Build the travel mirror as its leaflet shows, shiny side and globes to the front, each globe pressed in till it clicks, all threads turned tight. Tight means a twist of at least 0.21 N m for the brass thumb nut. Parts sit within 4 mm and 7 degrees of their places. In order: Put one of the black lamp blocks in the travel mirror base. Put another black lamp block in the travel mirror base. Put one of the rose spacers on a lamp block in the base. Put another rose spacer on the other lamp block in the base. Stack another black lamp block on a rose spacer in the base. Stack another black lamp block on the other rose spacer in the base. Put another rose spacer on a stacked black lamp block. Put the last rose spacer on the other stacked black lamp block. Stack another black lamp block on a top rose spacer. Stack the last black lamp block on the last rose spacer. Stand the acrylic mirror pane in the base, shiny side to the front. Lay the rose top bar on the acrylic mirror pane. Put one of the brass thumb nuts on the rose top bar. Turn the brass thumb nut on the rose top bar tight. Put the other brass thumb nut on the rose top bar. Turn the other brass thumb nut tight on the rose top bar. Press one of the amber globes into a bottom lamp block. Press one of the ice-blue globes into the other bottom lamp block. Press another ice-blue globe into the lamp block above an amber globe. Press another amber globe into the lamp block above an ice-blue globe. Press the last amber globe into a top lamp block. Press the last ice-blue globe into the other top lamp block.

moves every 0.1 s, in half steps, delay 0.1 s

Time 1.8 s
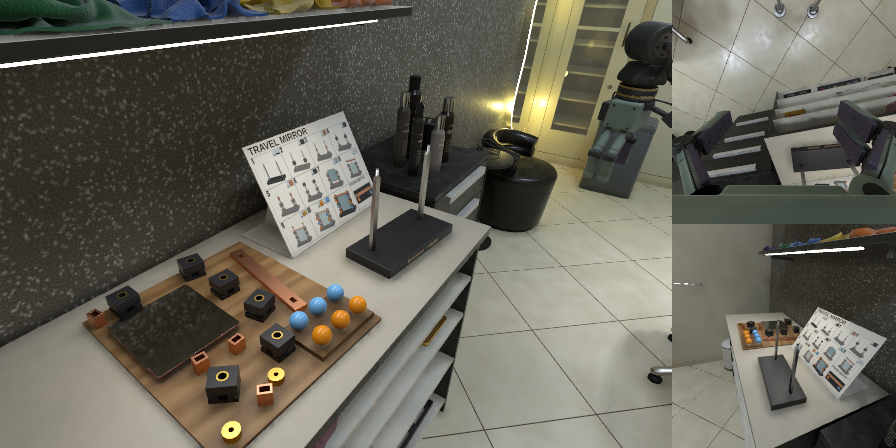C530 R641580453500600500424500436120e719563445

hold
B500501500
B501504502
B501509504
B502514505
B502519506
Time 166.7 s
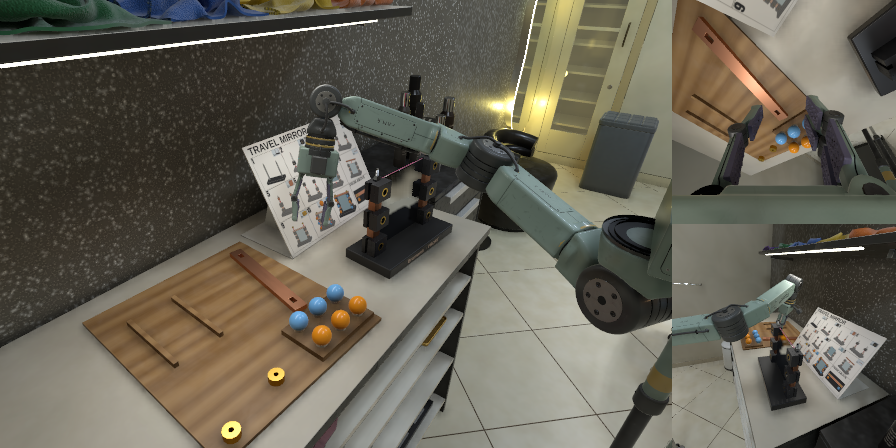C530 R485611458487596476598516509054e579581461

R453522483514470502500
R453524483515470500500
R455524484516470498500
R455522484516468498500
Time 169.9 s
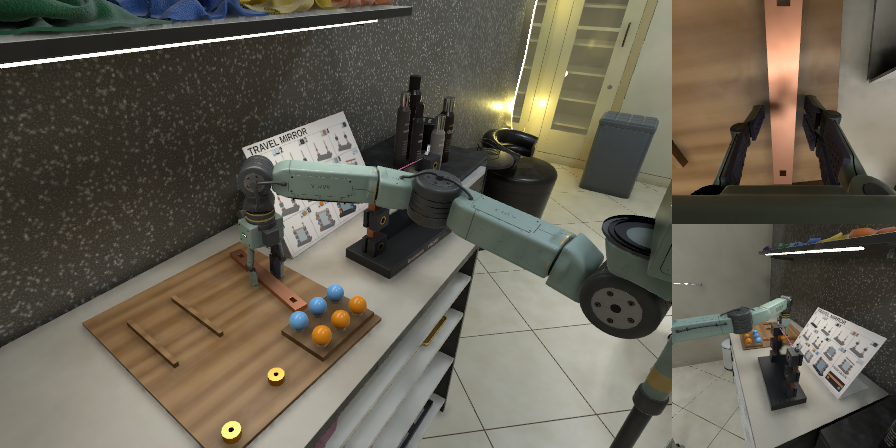C530 R460644449500600501576500565047e550592442

hold
hold
hold
hold
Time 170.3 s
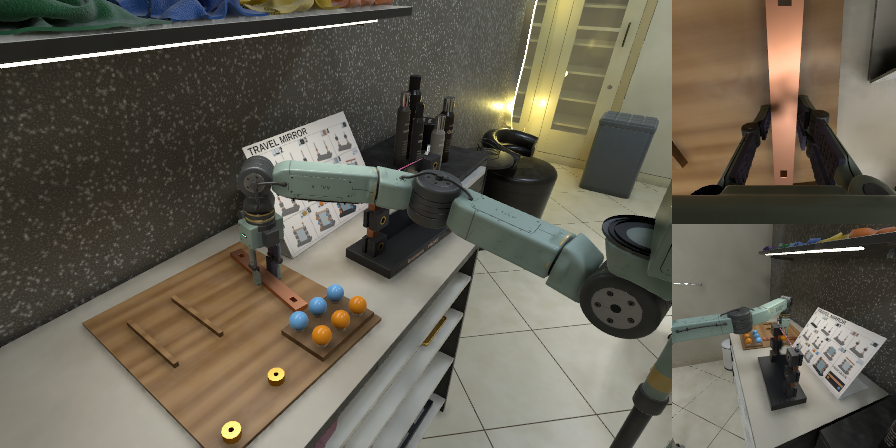C530 R460645449500600501576500565032e550592442

hold
R500478500
R502454501
R512434498500498500500
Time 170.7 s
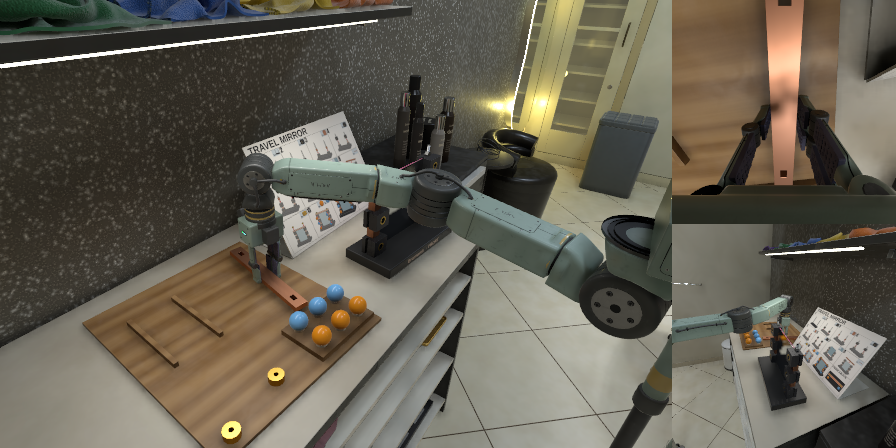C530 R460642449500600501576500565031e550591442

R526422495498494499500
R552424495496486498500
R573434491496478500500
R585438491496476500500
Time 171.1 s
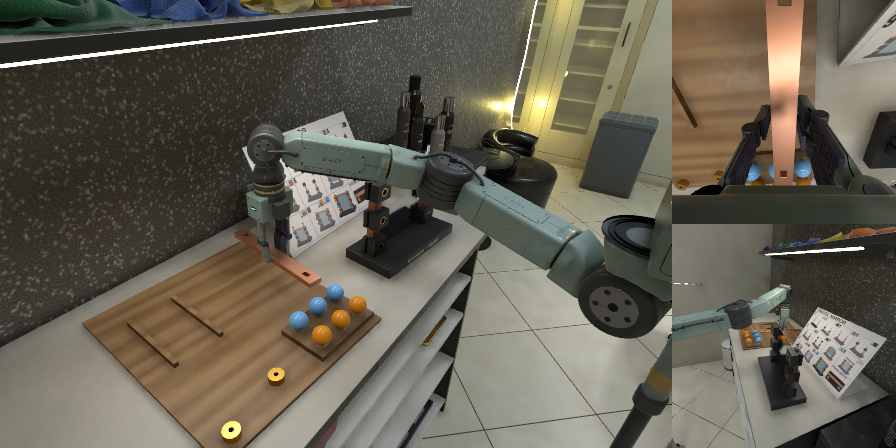C530 R468626448500600500571500571031e555583445

R590438491494474498500
R588438495493472497500
R589438499494470498500
R590438502494468500500e579464528
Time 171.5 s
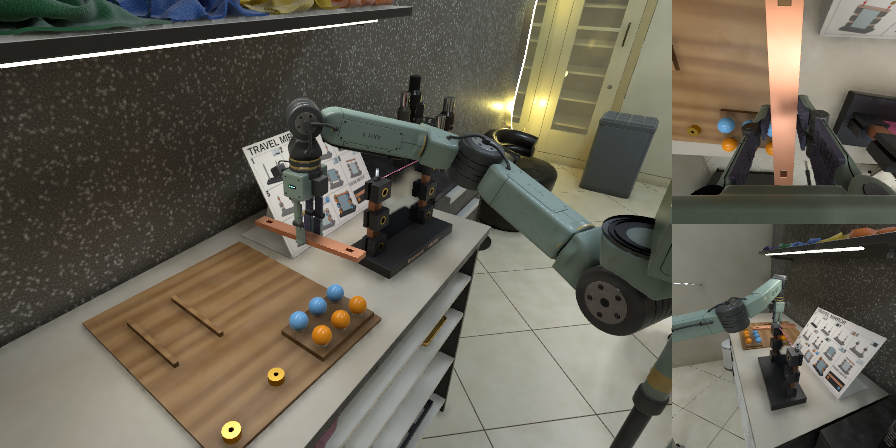C530 R487613447500600496555503584031e572577456

R591440504494468500500e582462522
R591438509495466502500
R590440513495464502500
R585444515496462500500
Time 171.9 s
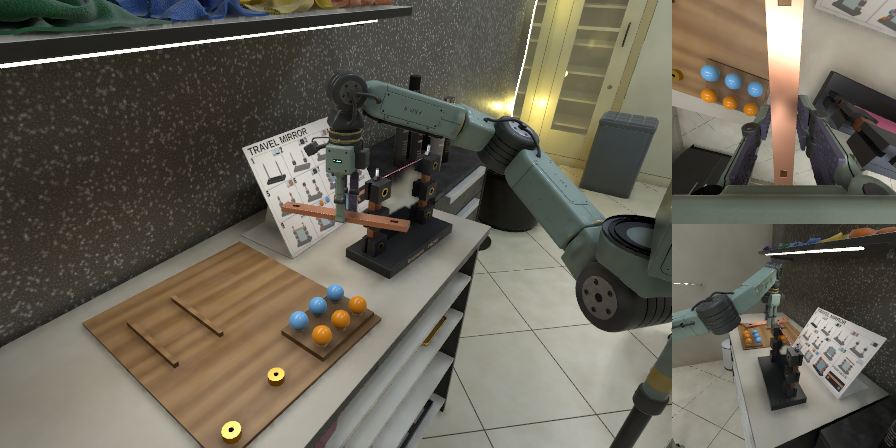C530 R507600448500600493532506594031e589570462

R581448520497462501500e566482507
R575454524498464504500e568474502
R569456528498464504500e560484501
R563462532498464504500e552490499
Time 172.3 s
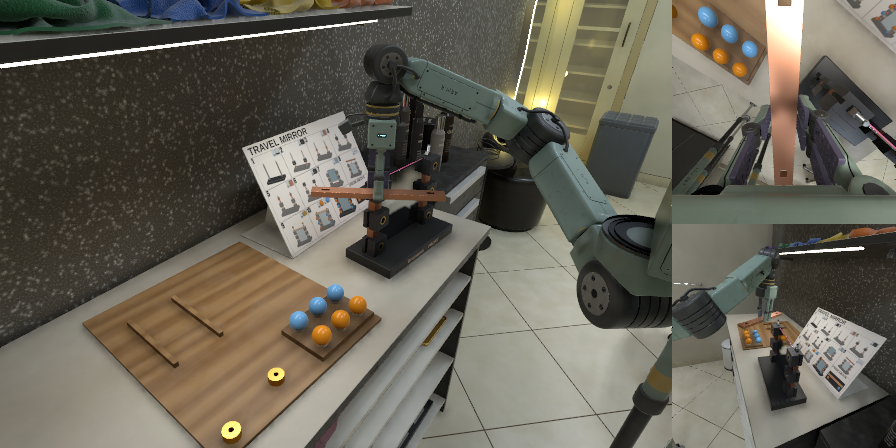C530 R524589453500600492505508600031e605566464

R559466537499462502500e554480494
R554468541501462503500e545484495
R547472543503464503500e539490494
R542480550503464503500e538486492
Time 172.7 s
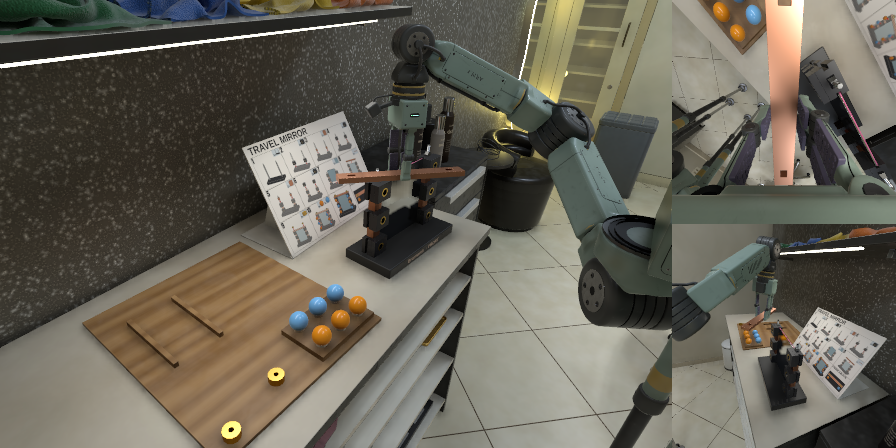C530 R537582461499600492476508597031e616563463

R537482552504464502500e532482489
R533484557506464502500e526482489
R526490558506464502500e519486490
R519496564506464502500e510492496
